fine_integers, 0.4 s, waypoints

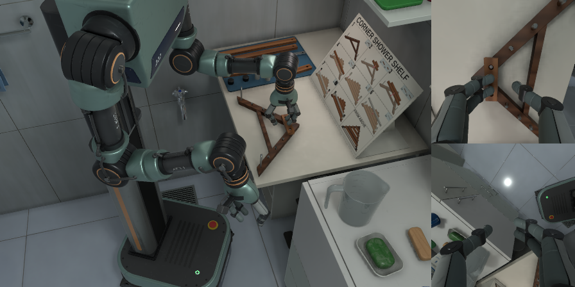R 397 -254 165, 24 -5 -97, -92 32 -25, 36, tips 0 -27 145, 12 26 147, -12 26 147. L 401 215 47, 1 1 -100, -91 -42 -2, 29, tips 0 24 145, 12 -23 146, -12 -22 146. Base. Camera 507 -802 1098, -21 62 -75, 96 27 -5
39725,-25402,16467,-17191,24060,-2750,3574,0,-2682,14508,1151,2602,14656,-1152,2602,14656,40143,21550,4742,-26299,16896,-74,2911,0,2367,14523,1151,-2259,14627,-1152,-2250,14626,0,0,0

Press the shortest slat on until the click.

39711,-25392,16473,-17201,24071,-2745,3603,0,-2712,14515,1152,2586,14614,-1151,2586,14614,39990,21477,3171,-26306,16901,-59,2964,0,2387,14521,1152,-2314,14680,-1151,-2314,14655,17,1,-1
